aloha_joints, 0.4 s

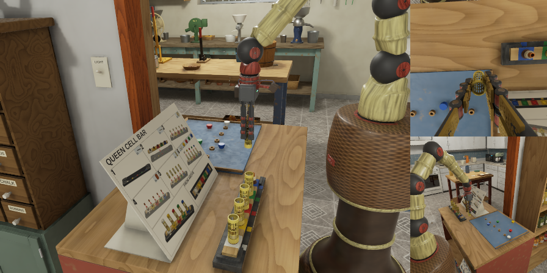R joints -11 12 27 96 -1 44 33, 563 104 152, 0 -1 -100, 36 93 -1, 24. Torso joints 263. Base. Camera 750 1093 595, -3 -91 -42, -100 5 -4
[-0.196, 0.211, 0.477, 1.680, -0.011, 0.774, 0.569, 0.18, 0.263, 0.000, 0.000, 0.000]

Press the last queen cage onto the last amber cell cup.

[-0.360, 0.272, 0.441, 1.589, 0.003, 0.839, 0.723, 0.12, 0.263, 0.000, 0.000, 0.000]
